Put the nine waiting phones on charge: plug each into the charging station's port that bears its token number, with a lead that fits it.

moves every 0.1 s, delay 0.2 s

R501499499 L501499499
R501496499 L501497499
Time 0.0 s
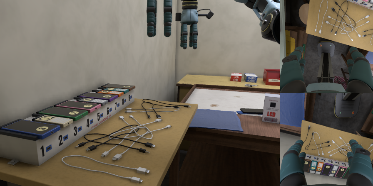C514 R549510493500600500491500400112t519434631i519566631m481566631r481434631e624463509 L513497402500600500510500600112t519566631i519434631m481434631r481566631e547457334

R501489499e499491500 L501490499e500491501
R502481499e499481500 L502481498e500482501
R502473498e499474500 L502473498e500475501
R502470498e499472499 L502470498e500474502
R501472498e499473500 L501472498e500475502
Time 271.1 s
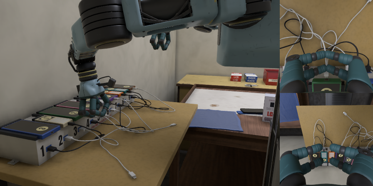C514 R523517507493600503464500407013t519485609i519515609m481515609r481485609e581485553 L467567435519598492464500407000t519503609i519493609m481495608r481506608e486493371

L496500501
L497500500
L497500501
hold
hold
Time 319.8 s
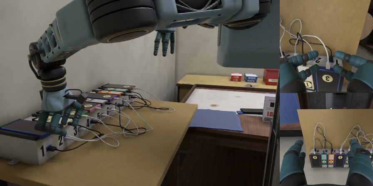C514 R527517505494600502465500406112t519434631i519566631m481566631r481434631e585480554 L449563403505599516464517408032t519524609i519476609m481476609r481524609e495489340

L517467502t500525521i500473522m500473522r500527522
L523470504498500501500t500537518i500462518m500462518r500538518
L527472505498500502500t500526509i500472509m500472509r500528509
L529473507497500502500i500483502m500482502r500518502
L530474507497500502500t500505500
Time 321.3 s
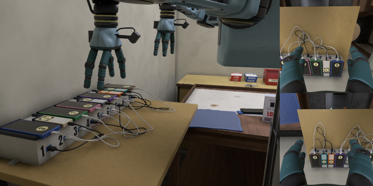C514 R527517505494600502465500406112t519434631i519566631m481566631r481434631e585480554 L480527409496600506464504407112t519566631i519434631m481433631r481567631e501477332

L525479505498500501500
L520483504498500501500
L512490502
L506495501499500500500
hold
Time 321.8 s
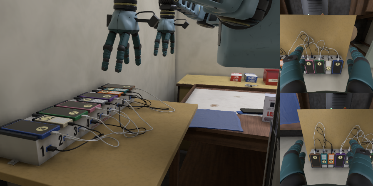C514 R527517505494600502465500406112t519434631i519566631m481566631r481434631e585480554 L491517412493600503464500407112t519566631i519434631m481433631r481567631e499473334

hold
hold
hold
hold
hold
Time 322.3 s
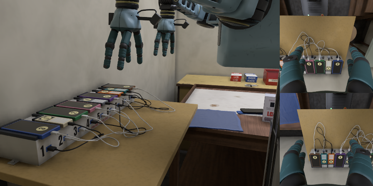C514 R527517505494600502465500406112t519434631i519566631m481566631r481434631e585480554 L491517412493600502464500407112t519566631i519434631m481433631r481567631e499472335

hold
hold
hold
hold
hold
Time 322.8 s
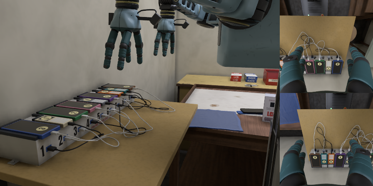C514 R527517505494600502465500406112t519434631i519566631m481566631r481434631e585480554 L491517412493600502464500407112t519566631i519434631m481433631r481567631e499473335

hold
hold
hold
hold
hold
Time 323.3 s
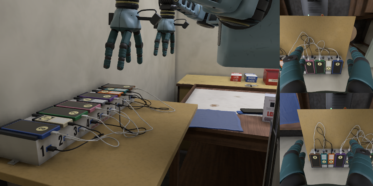C514 R527517505494600502465500406112t519434631i519566631m481566631r481434631e585480554 L491517412493600502464500407112t519566631i519434631m481433631r481567631e499473335

done
